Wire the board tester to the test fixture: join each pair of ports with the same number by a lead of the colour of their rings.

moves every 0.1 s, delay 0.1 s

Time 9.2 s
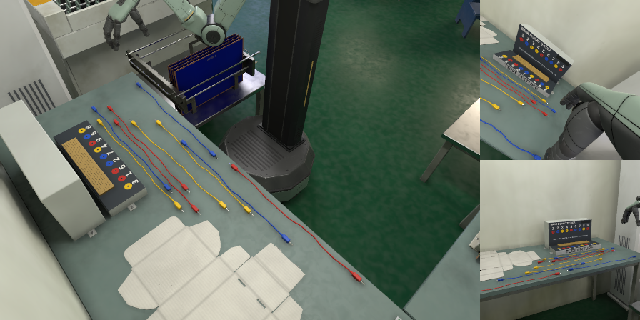C551 R392682550500600500424500435115t519487648i527625649m505626650r484626645e470688574

hold
R500503500
R500510500e500509500
R500518500e500518500
R500523500e501522500
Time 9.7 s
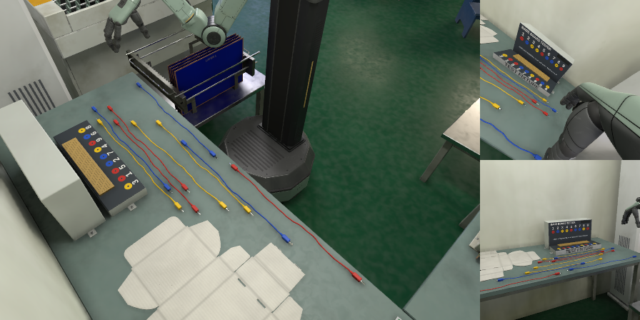C551 R392686550500600500424500435115t519487648i527625649m505626650r484626645e470689574

R500523500e502521500
R500521500e501521500
R500515500e497518500
Re496511500
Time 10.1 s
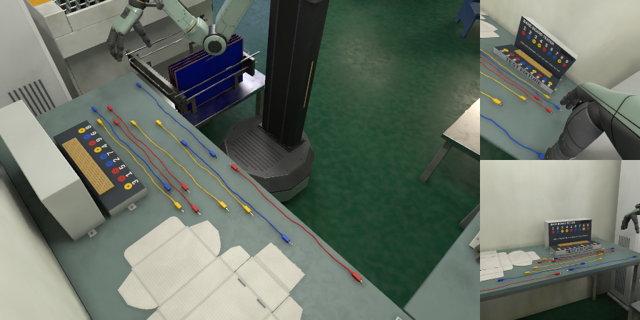C551 R392695550500600500424500435115t519487648i527625649m505626650r484626645e471699574

hold
hold
hold
hold
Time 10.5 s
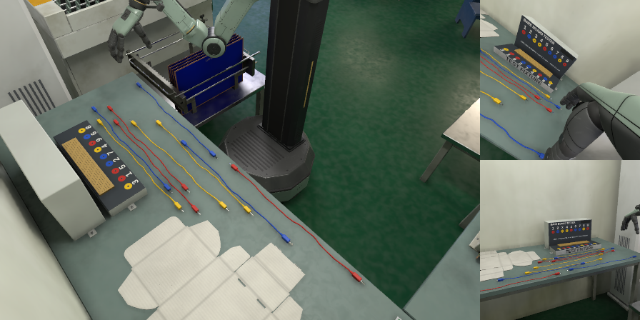C551 R392696550500600500424500435115t519487648i527625649m505626650r484626645e470702574

hold
Ri499500500m500492500r500498500
Ri496500500m500469494r500477500
Ri494500499m501441472r501439484
Ri494500499m502440447r502429448
Rm502465454r502454439
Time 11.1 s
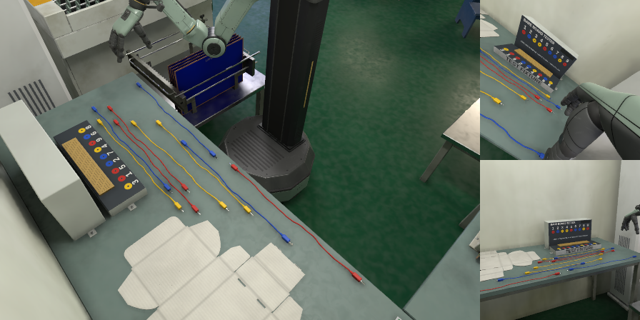C551 R392696550500600500424500435100t519487648i523625649m505588641r484594644e470702574

Rr502486456
Rm501497492r501499484
Rm501499494r501500495
hold
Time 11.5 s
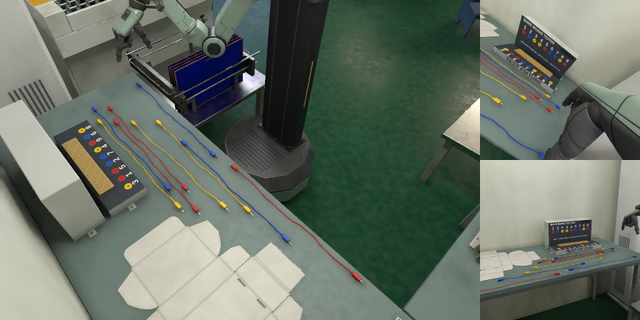C551 R392696550500600500424500435083t519487648i520625648m507553594r487548581e470702574

hold
hold
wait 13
R503503495502500501500t500503501i500490502
R506507489504500503500t500507501i500487502
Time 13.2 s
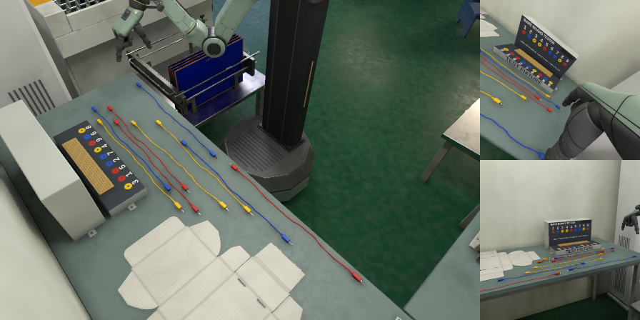C551 R392696550500600500424500435083t519487647i520625648m508552590r487548580e470702574

R510513480507500506500t500509501i500486501
R513519473510500509500t500510500i500489500
R516523468512500511500t500510500i500489499
R518526465514500512500t500510500i500490493
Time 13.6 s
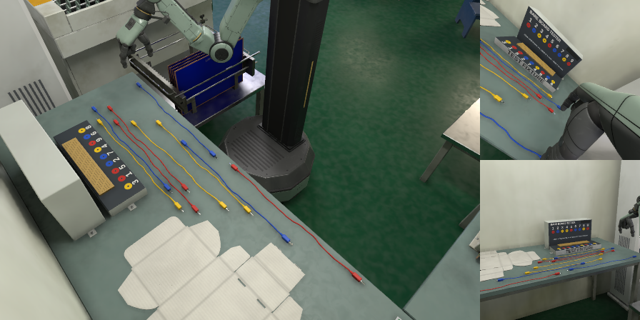C551 R395702542492599510424500435064t520497649i520608650m508552590r487548580e479706569

R518528465514500512500t500510500i501490488
R517529467514500512500t500510496i502491484
R517530467514500512500t500511489i502491488
R517531467514500513500t501510484i501491493
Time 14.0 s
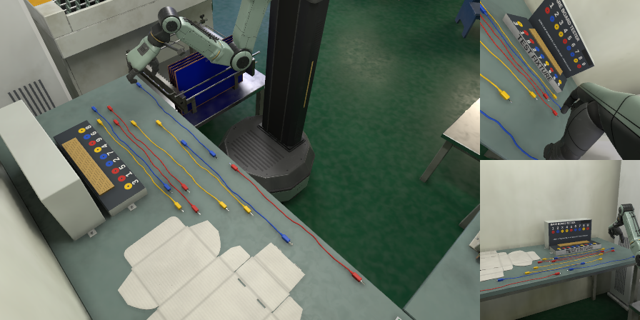C551 R402713528475592531424501436043t520511648i521593637m508552590r487548580e497711563

R517531467514500513500t502509484i501491498
R516531467514500512500t502509491i501495500
R516532467514499512500t501509496i501495500
R515529470512499511500t500509499
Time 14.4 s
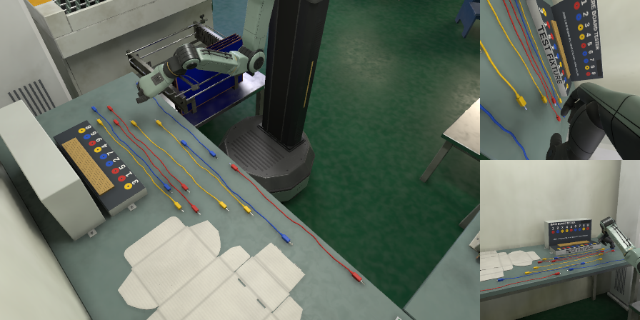C551 R408726514459577550423501436024t522524630i523582631m508552590r487548580e508714563

R512523477509500509500
R507517485505500506500t500502500
R503512493502499502500t501501500
R501507498t501498500i500499500
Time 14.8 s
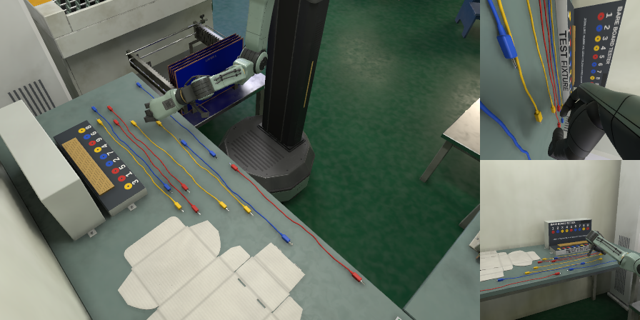C551 R413736504450562560423500436014t522532629i523579630m508552590r487548580e511714561

R500503500500500500500t501504498i501494498m500500498r500500498
Rt500501500i499500500m499500500r499500500
Rt499501500
Ri499503501m500500501r500500501
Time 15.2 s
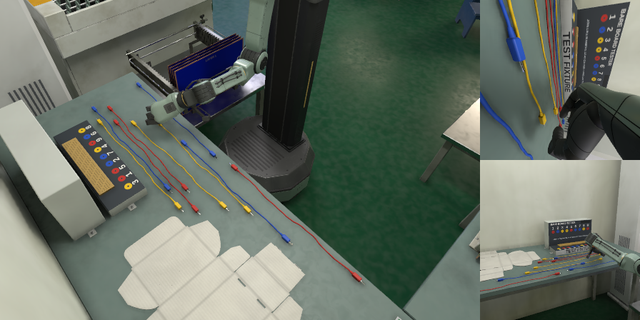C551 R413738503449561560423500436011t523534628i524576629m508552589r487548579e511714561

R500502501t499502500i500499500
R499505501500501499500t500503499i500496499m500500499r500500499
R498510501t500501500i500499500m500501500r500501500
R498516501500502500500t500502500i500498500m500501500r500501500
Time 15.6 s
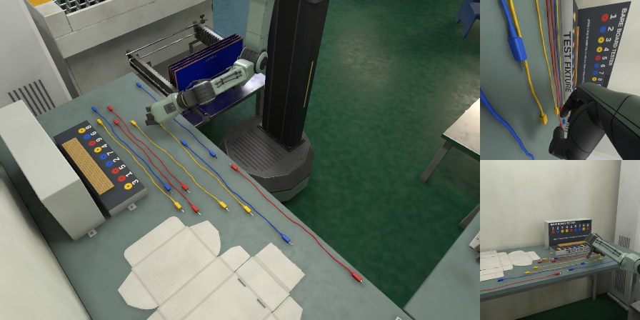C551 R413739504450562561423500436010t522535628i523577630m508552589r487548580e511714561

R498519501500502500500t501508497i501493497m500500498r500500498
R498517501t500501500i500500501m500499500r500499500
R499513501t500498501i500502501
R500509501m500500502
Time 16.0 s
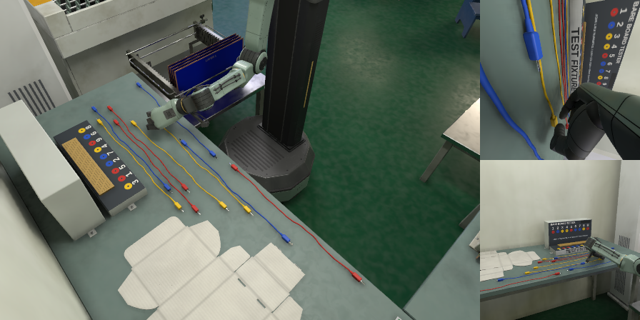C551 R412746504451562562422501438003t523540627i524573629m508552588r487548578e511713560

R500504500
hold
R500500500
R500500500500501500500
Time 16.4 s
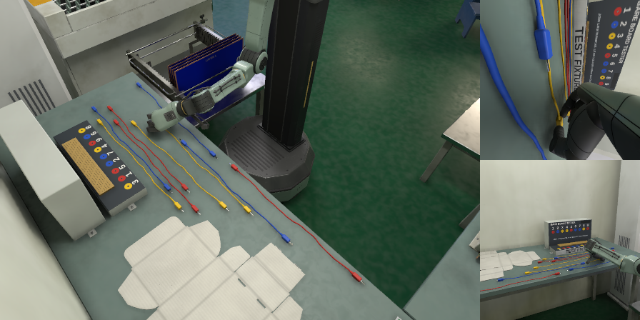C551 R412749504451562562422500438009t522536629i524576631m508552590r487548579e511713561

hold
hold
Rt500503500i500497500
Rt500505500i500495500
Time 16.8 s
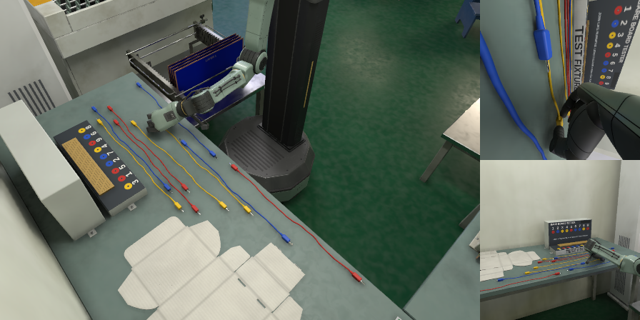C551 R412749504452562562421500438009t522536629i524576631m508552590r487548579e511713560

Ri500495500
Ri501495500
Ri501495500
Rt500501498i500496498m500500499
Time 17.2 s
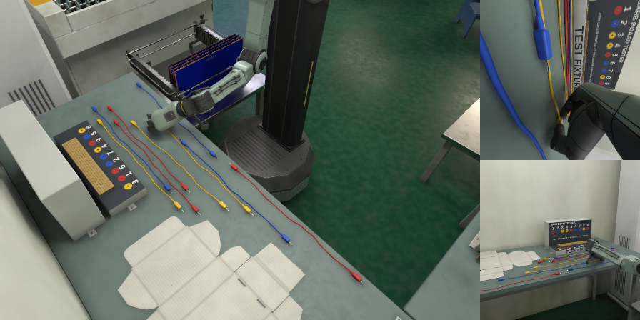C551 R412749504452562562421500438002t522541629i524571631m508552590r487548579e511713560

Rt502513493i503487492m500500497r500501498
Rt504523486i505479485m500499496r500500496
Rt503520490i504482488m500500496
Rt502517492i502483490m500500496r500500496
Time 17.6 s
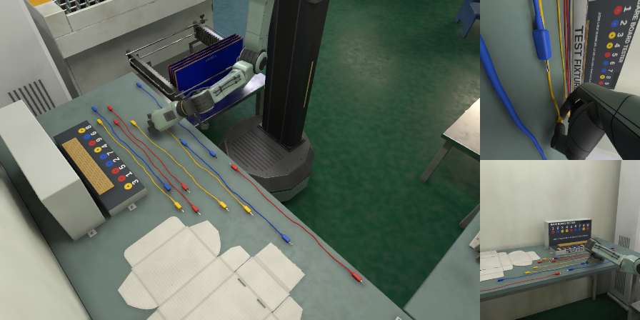C551 R412749504452562562421500438000t522542627i525569630m508552586r487548577e511713560

Rt502513494i503487493m500500496r500500497
Rm500500496r500500497
Rt502514493i502485491m500500496r500501497
R500500500t503518490i502481488m500500496r500501497
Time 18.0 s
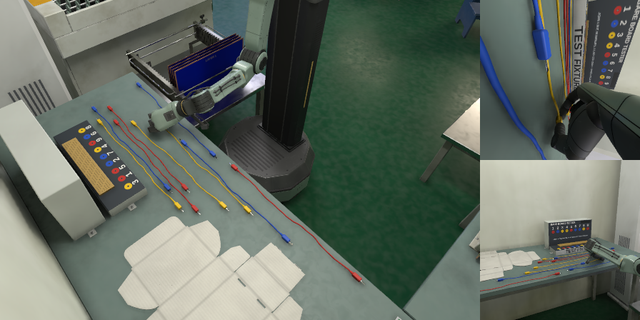C551 R412749504452562562421500438000t522542628i526569631m508552581r487548572e510713560

R500498499t503521489i503479486m500500496r500501497
R500493497499500500500m500501497r500501497
R500487494498500499500t503517491i503482489m500501497r500501497
R499480489495500497500t503513493i503485491m500501498r500501498
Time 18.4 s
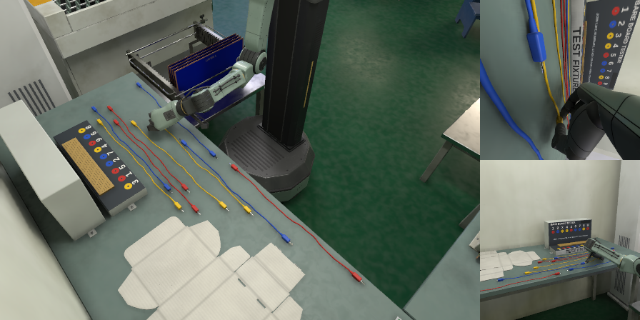C551 R412747503452562562421500438000t521542628i524569631m508553576r487550568e510713560

R499473482491501494500t504512494i503486492m500501499r500502499
R498468475487502491500t503512494
R498464468483502489500t503515492i503484490
R498465464481502488500
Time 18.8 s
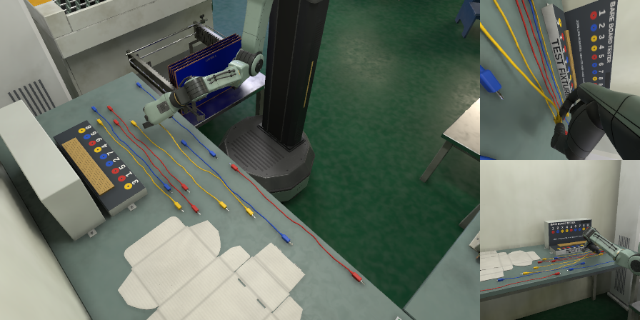C551 R412735494460576551420498440000t523542628i527569631m508554575r486552567e506712555

R498469460479502487500t502513494i501487492
R497475456478503486500t503515493i502484490
R497482452478503486500t504518491i503481488
R497490450478502486500t503521488i502479485m500500501
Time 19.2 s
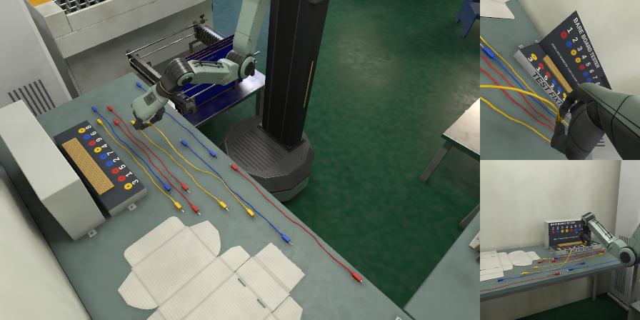C551 R412723474478594525417496444000t523542628i528568631m508554575r486552567e496707543

R498496448477502486500t504523486i502477483
R498499446477503486500t506526484i505474480
R497500447477503486500t506527483i506473479
R494501448477503486500
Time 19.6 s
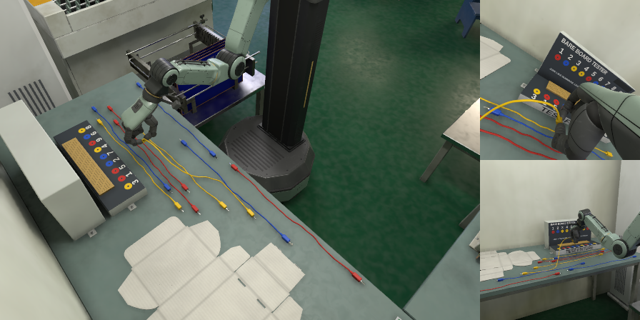C551 R412722449500600493414496448000t521542628i525569631m508554576r486552567e487700535

R490504452477503487500
R487506458477502487500
R483509465479502488500
R481513472482503490500
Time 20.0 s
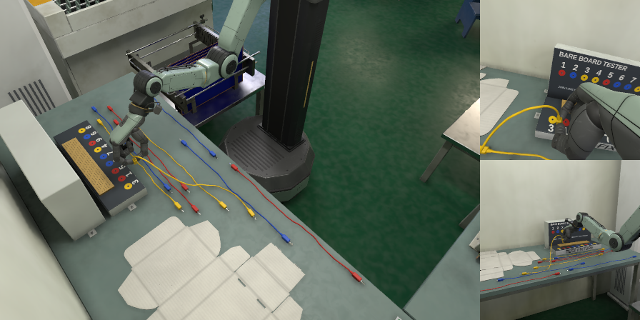C551 R408723428519590461412498452000t521542628i524569632m508554576r486552567e479695530

R482516481485503492500
R486518488489502495500
R491517494494501498500
R495514497
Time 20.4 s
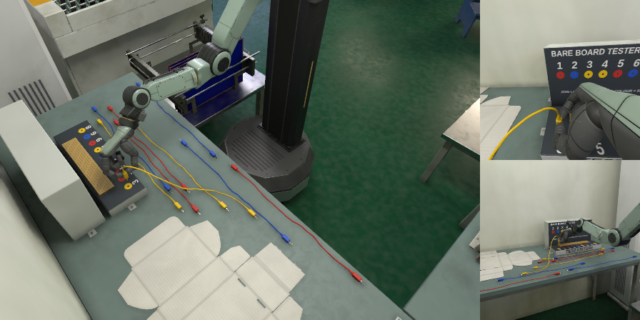C551 R401728419528579445411499455000t521542628i524569632m508554576r486552567e473690528

R498511499499501500500
R500507500t507525485i506475481m500500499
Rt506521488i505479484m500501497r500501498
Rt505517491i504482487
